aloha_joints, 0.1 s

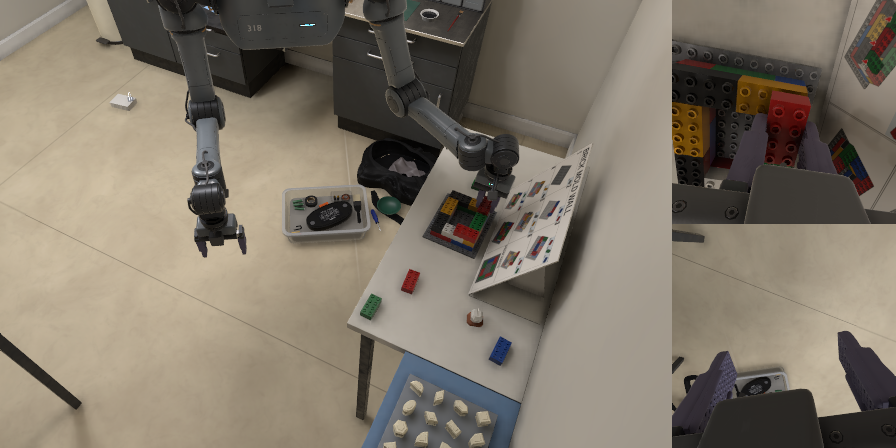R joints 7 0 -6 94 2 -101 4, 469 -206 77, 0 0 -100, 0 -100 0, 94. L joints 6 13 26 87 47 -102 71, 378 538 74, 0 0 -100, 57 82 0, 30. Torso joints 618. Base. Camera 1285 37 1193, -62 5 -79, 9 100 -1
[0.111, 0.221, 0.455, 1.512, 0.820, -1.775, 1.242, 0.32, 0.116, -0.006, -0.104, 1.645, 0.031, -1.761, 0.074, 1.00, 0.618, 0.000, 0.000, 0.000]

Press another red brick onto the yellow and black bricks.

[0.115, 0.207, 0.465, 1.499, 0.819, -1.752, 1.233, 0.00, 0.116, -0.006, -0.103, 1.646, 0.031, -1.762, 0.073, 1.00, 0.618, 0.000, 0.000, 0.000]
